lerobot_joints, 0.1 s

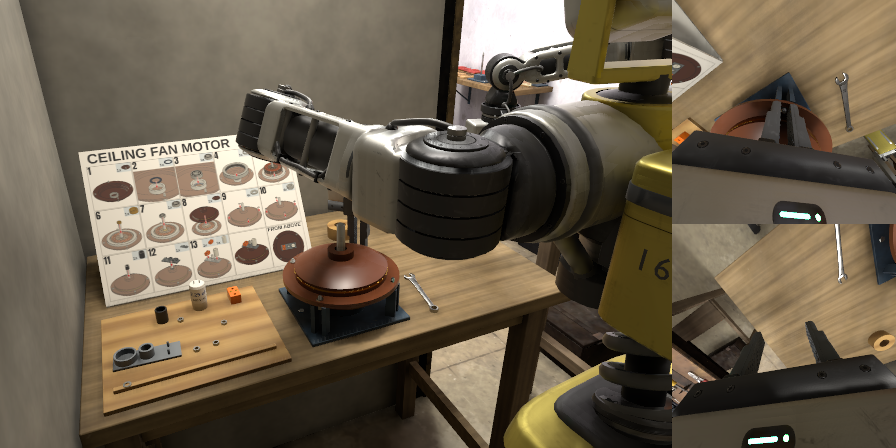R joints 114 49 -116 110 -77 78 -102, 419 -209 198, 0 0 -100, 38 93 0, 58. L joints 92 12 -111 72 -82 71 9, 505 41 86, 0 0 -100, -76 -65 0, 11. Torso joints 430. Base. Camera -254 493 542, 80 -42 -42, -47 -88 -1
{"right_j1.pos": 114.1, "right_j2.pos": 48.7, "right_j3.pos": -115.8, "right_j4.pos": 109.8, "right_j5.pos": -77.5, "right_j6.pos": 78.0, "right_j7.pos": -101.5, "right_grip.pos": 53, "left_j1.pos": 91.5, "left_j2.pos": 11.8, "left_j3.pos": -110.5, "left_j4.pos": 72.0, "left_j5.pos": -82.0, "left_j6.pos": 71.1, "left_j7.pos": 9.0, "left_grip.pos": 10, "t1.pos": 429.9, "forward.pos": 0.0, "left.pos": 0.0, "turn_left.pos": 0.0}

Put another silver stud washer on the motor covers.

{"right_j1.pos": 114.1, "right_j2.pos": 48.6, "right_j3.pos": -115.8, "right_j4.pos": 109.7, "right_j5.pos": -77.5, "right_j6.pos": 78.0, "right_j7.pos": -101.5, "right_grip.pos": 53, "left_j1.pos": 91.5, "left_j2.pos": 12.0, "left_j3.pos": -110.5, "left_j4.pos": 72.0, "left_j5.pos": -82.1, "left_j6.pos": 71.0, "left_j7.pos": 8.9, "left_grip.pos": 24, "t1.pos": 429.9, "forward.pos": 0.1, "left.pos": 0.0, "turn_left.pos": 0.0}
